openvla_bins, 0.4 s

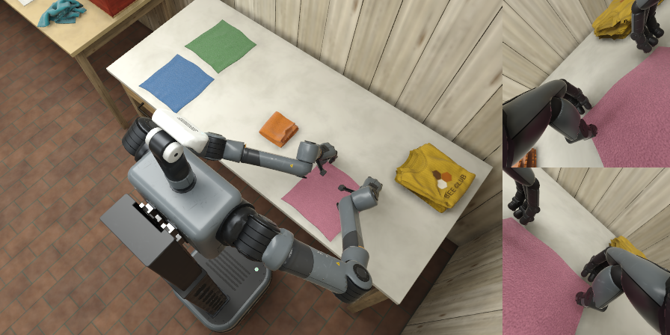R 447 103 1472, 4 43 90, 61 -73 31, 31, tips 17 23 123, 26 71 125, 6 71 124, -15 71 121. L 308 -20 1544, 4 44 90, -80 55 -23, 32, tips 17 -22 124, 26 -71 125, 6 -70 125, -15 -71 121. Base. Camera 2230, -4 -44 -90

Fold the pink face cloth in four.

129 134 139 127 129 128 83 128 128 128 128 128 128 128 128 128 128 128 128 130 134 140 128 128 128 84 128 128 128 128 128 128 128 128 128 128 128 128 128 128 128
